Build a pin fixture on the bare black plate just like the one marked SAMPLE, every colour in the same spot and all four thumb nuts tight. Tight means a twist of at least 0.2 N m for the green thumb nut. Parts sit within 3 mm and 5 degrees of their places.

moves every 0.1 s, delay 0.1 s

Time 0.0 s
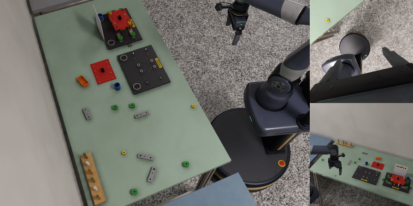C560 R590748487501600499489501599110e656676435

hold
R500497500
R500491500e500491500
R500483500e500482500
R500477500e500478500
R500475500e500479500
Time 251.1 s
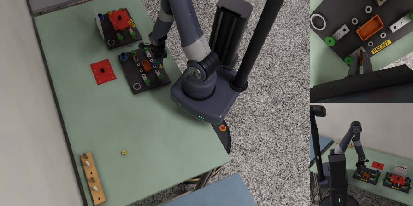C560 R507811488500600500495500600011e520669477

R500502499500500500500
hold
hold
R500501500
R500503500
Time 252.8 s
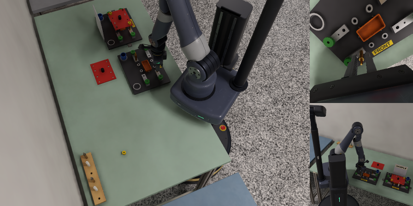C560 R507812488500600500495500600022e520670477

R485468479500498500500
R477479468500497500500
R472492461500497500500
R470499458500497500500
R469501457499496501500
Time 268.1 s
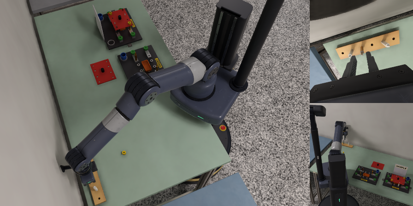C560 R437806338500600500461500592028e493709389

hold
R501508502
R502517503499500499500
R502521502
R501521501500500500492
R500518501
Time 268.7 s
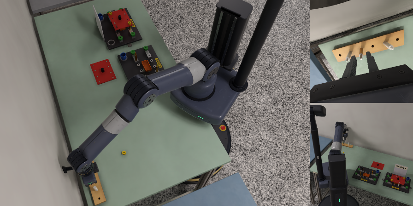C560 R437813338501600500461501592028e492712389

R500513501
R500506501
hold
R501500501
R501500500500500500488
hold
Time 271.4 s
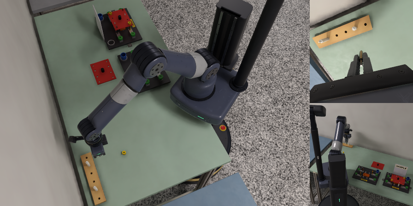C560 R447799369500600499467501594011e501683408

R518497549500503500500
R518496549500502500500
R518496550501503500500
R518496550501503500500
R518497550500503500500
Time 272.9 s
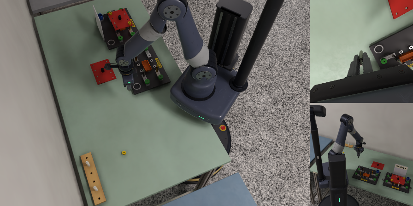C560 R474794448500600499482501598011e519663446

R517497549501503500500
R517497549
R517496549501502500500
R517496550501503500500
R517497550501503499500
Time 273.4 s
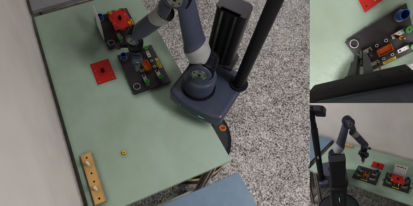C560 R484792478499600499487501599011e527662460

R518497550501503499500
R517497549501503500500
R517498548501503499500
R515501546501503499500
R512512538
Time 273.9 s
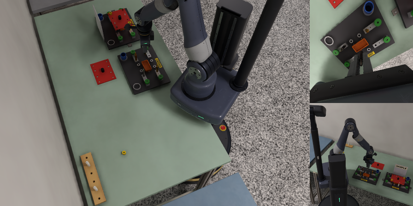C560 R492791502500600499492500600011e529663469

R509523528501501500500
R504529516
R501530507
R500529502
R500526500
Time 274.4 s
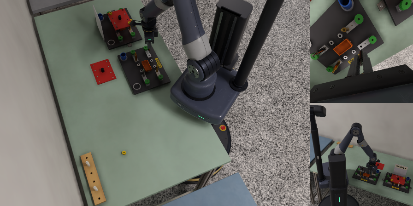C560 R496803515500600500494500600011e524670483

R500515499
hold
hold
hold
hold
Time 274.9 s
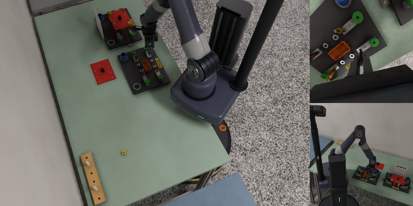C560 R496810515500600500494500600011e520675487

hold
R499500499
hold
R499500499
hold
R500499499
hold
R500500499
R500502499499501500500
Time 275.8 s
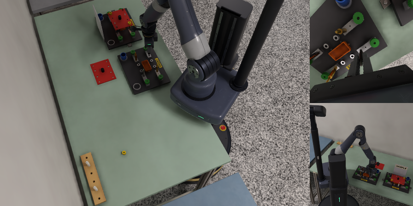C560 R495810515500600500494500600011e520675487

R500504499
R501506499
R500505499
hold
R500500500
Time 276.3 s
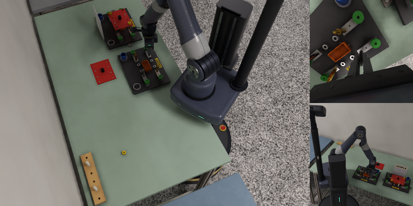C560 R495813515500600499495501600011e519676489

hold
hold
R500502499
R500504499
R501504499
R501503500
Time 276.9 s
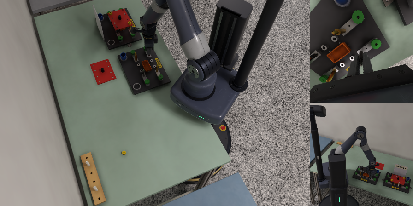C560 R495814515500600499495501600011e518677489

hold
R500499500500500500511
hold
hold
R500500499
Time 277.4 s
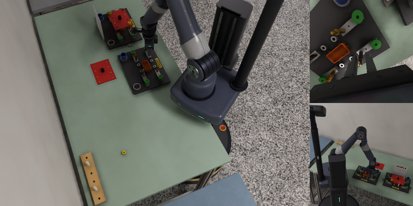C560 R495814515499600499495501600022e518677490

hold
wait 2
R501484499
R500468497
R496463488500499500500
R490467477500498499500
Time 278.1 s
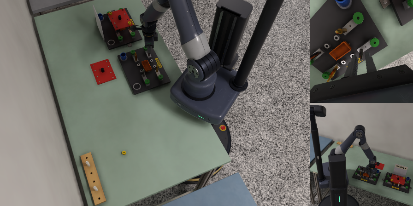C560 R495808515499600499495501600022e522673485

R484478465500498499500
R480491455500497500500
R479500453500497501500
R479502452500497500500
R478502451499497500500
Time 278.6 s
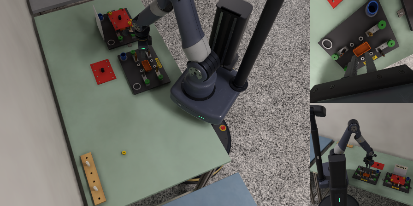C560 R487798495500600500491500600022e522666470

R478502451499497501500
R478502452499497501500
R478502452499497500503
R478503451499497500500
R479503452499497501500
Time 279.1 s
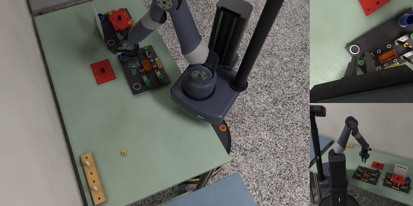C560 R476799469500600500485500599023e516666457

R478502452499497501500
R478502452499497500500
R478502452499497500500
R478502452499497500500
R478502451499497500500
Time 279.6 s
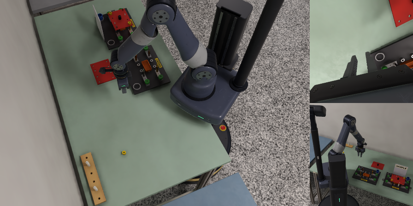C560 R465800442500600500479500598025e509669444

R478502452499497501500
R478502452500497501500
R479502453500497500500
R479502453499497500500
R478502452499497500500
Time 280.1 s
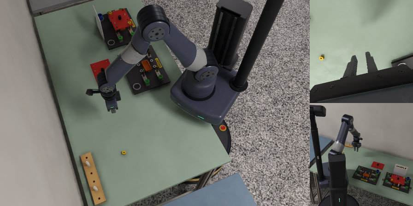C560 R454801416500600501473499596025e503674430

R479501452499497500500
R479501453499497500500
R479501453499497501500
R479502453500497501503
R479501453500497500500
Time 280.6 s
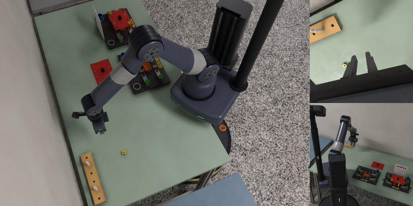C560 R442802389500600500468500595025e497683416

R479501453499497500500
R480502454499497500500
R481504457500497501500
R484509465500498501500
R489513475499498500500
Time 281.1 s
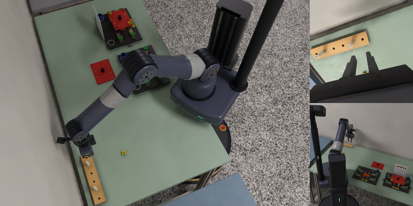C560 R431805361500600501462499593028e490702400

R494509487499499500500
hold
hold
hold
hold
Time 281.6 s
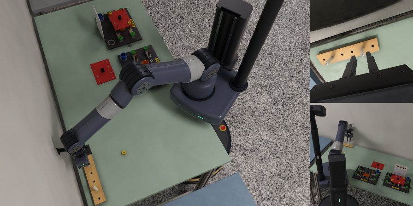C560 R429808356500600500461500592028e488706398

hold
R501499501
R502499502
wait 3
R502511501
R503522502499500499492
